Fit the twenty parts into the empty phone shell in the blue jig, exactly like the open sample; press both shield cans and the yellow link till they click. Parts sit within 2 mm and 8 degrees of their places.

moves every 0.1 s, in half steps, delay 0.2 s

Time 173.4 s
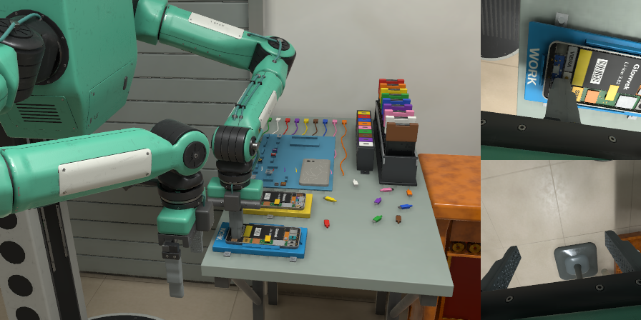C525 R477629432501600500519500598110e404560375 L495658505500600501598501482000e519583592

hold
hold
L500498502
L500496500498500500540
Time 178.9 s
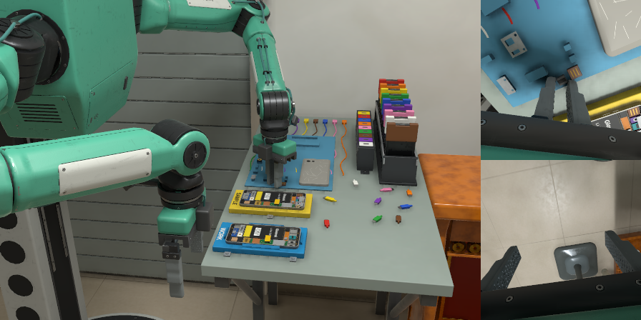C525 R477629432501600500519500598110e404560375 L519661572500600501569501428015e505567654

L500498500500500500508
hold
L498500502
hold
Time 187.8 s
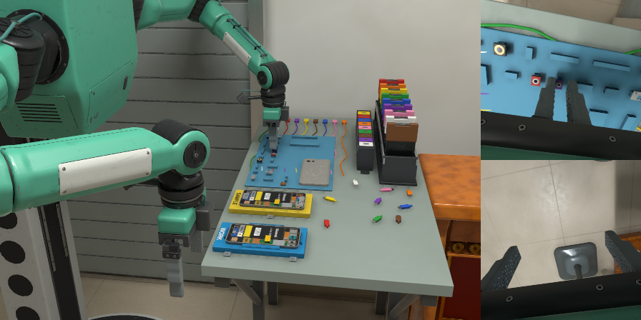C525 R477629433501600500519500598110e404560375 L522657626500600500518500598015e466560688

L500498498
L500498496
hold
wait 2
L498500500500498500500
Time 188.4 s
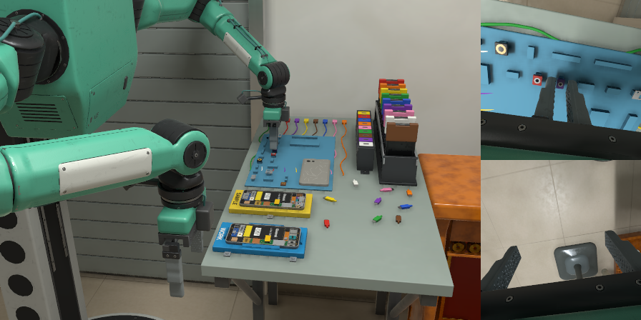C525 R477629433500600500519500598110e404560375 L522657626500600500518500598015e467561688

L496502500
L498506500500498500500
L498508502
L498508502
L498506500
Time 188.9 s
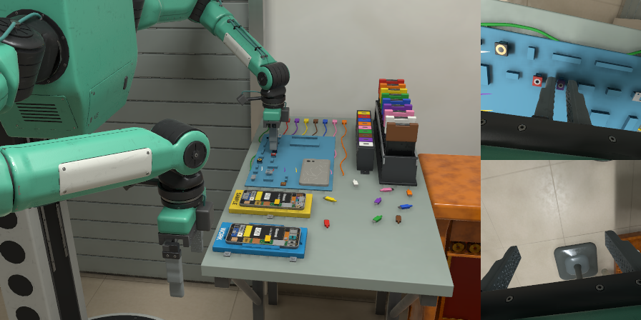C525 R477629433501600500519500598110e404560375 L522658625500600500517500599015e467561687

hold
hold
hold
L498498500500500500497
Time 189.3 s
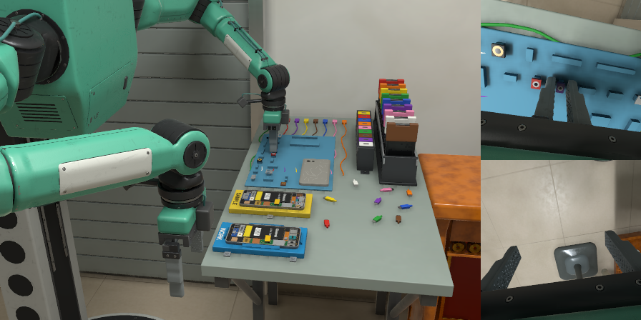C525 R477629433500600500519500598110e404560375 L522659626500600500517500599015e468561687

L498498500500500500496
hold
L498498500500500500497
hold
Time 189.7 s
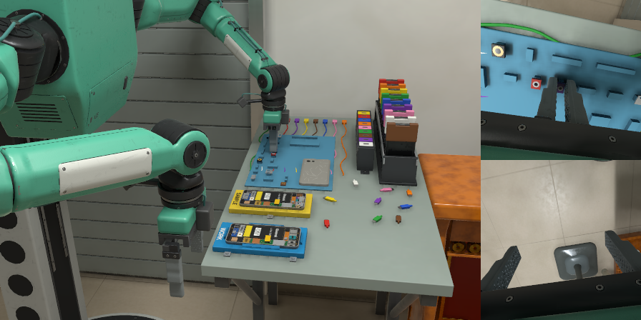C525 R477629433500600500519500598110e404560375 L522659626500600500517500599011e468561687

hold
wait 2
L500488500
L500474498
L498464482
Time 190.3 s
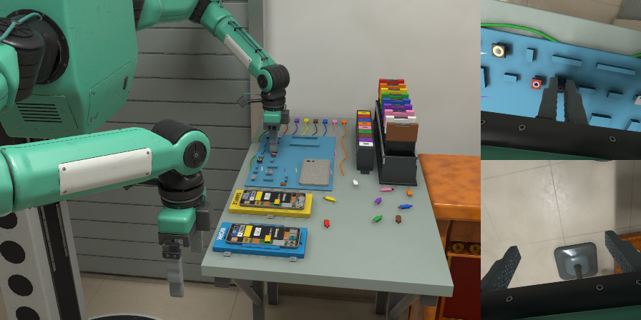C525 R477629433500600500519500598110e404560375 L522659626500600500517500599009e468561687

L498462458
L501468426
L501476400e568510461
L501486386
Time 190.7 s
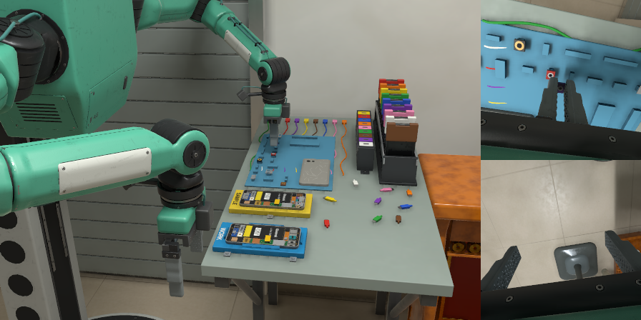C525 R477629433501600500519500598110e404560375 L522652620500600500517500599009e468561687

L501492380
L499496380
L501498380498500500500
L501500380e579528415
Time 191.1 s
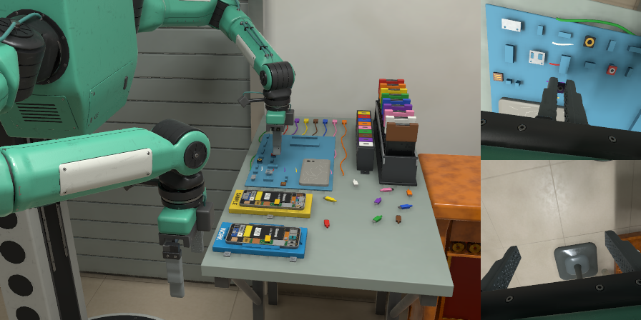C525 R477629433500600500519500598110e404560375 L523649595500600501517499599009e484564677

L499498380e577522407
L499498380e571520403
L501498382
L501498382
